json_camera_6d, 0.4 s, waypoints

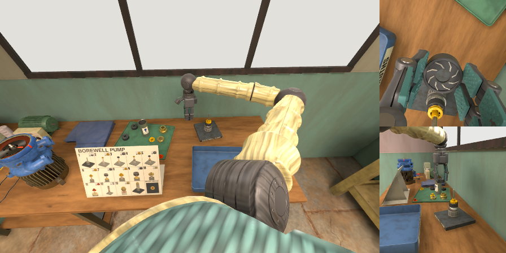R -8 -77 962, -1 70 71, -15 -70 69, 48. Base. Head -55 45. Camera 848, 0 -70 -71
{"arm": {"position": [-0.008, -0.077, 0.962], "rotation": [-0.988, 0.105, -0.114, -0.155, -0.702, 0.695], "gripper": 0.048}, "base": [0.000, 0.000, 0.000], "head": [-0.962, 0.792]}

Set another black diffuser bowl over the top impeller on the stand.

{"arm": {"position": [0.132, -0.127, 0.981], "rotation": [-0.995, 0.072, -0.073, -0.102, -0.707, 0.699], "gripper": 0.044}, "base": [0.000, 0.000, 0.000], "head": [-0.961, 0.792]}
